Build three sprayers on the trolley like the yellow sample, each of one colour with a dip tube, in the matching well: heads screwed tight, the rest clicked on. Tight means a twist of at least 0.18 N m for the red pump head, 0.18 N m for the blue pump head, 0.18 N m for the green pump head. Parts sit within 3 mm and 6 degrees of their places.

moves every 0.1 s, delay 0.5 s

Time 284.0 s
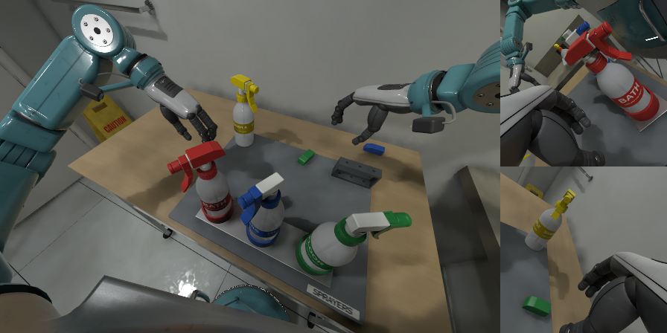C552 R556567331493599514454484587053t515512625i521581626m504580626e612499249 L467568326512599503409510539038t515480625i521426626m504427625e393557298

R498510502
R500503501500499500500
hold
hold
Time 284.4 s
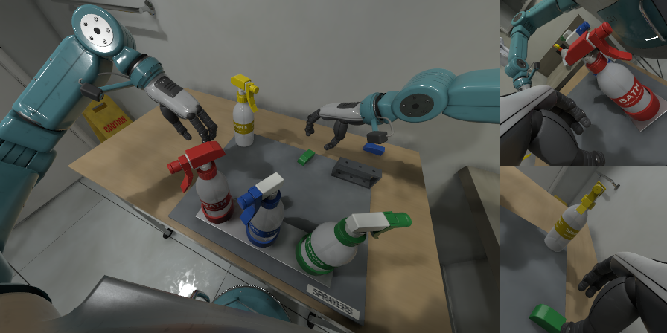C552 R548584340491599510438486577049t515515624i521579625m504579625e610515264 L467568326512599503409510539038t515480625i521426626m504427625e393557298

R500499500
R500494500
R501487500
R503480502500500499500
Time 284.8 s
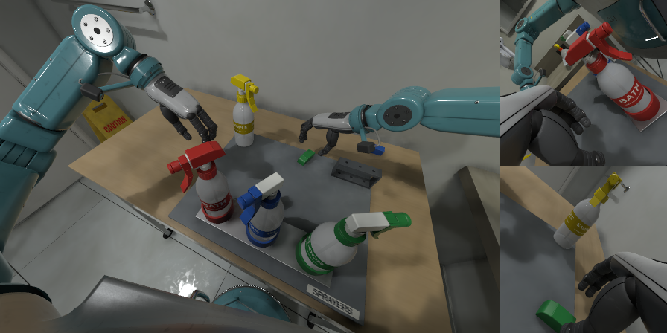C552 R547590341490599510434486574052t515514624i521581626m504580626e609520266 L467568326513599503409510539038t515480625i521426626m504427625e393557298

R505478503
R506493504499500499500
R505511504
R503520503
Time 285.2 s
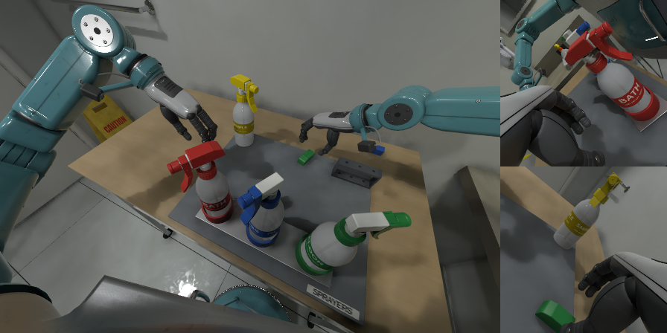C552 R547589341490599510434486574052t515514624i521581626m504580626e609520266 L467568326513599503409510539038t515480625i521426626m504427625e393557298

R502517502
R501511500
R500504500
hold
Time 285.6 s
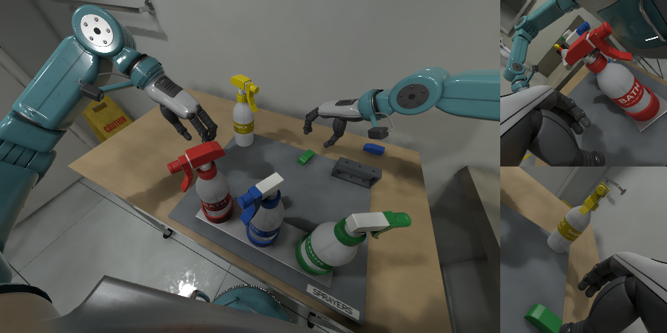C552 R549583342491599509434487574052t515514624i521581626m504580626e610518265 L467568326513599503409510539038t515480625i521426626m504427625e393557298

hold
hold
R499506500501501498500t500505500i500495500m500494500
R498513500502502497500
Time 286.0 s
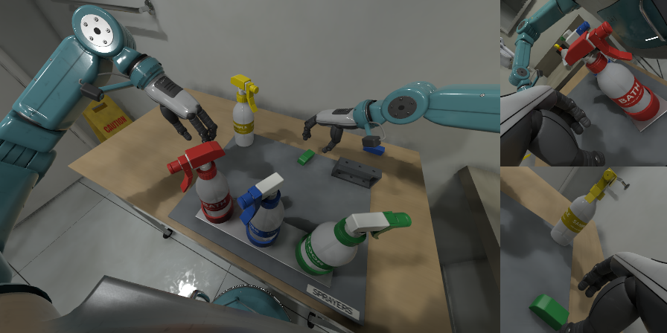C552 R550589343492599509434488574052t515514624i521581626m504580626e610521266 L467568326512599503409510539038t515480625i521426626m504427625e393557298

R497521500502502497500t500505500i500494500
R498525500501502498500t500504500i500493500m500494500
R499522500t500504500i500493500m500494500e493502507
R500516500t500504500i500493500m500494500e497507505
